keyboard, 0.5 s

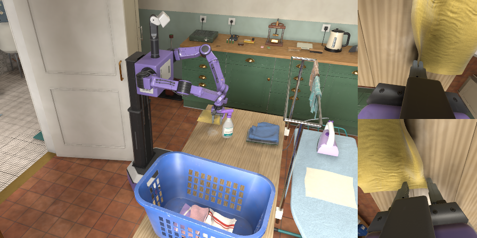R 282 1219 1914, 0 100 0, 97 0 -24, 50. L 321 1215 2061, -3 100 1, -94 -3 34, 2. Base. Camera 2032, 0 53 85, 100 1 0

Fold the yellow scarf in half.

R> a4 w1 x10 L> x2
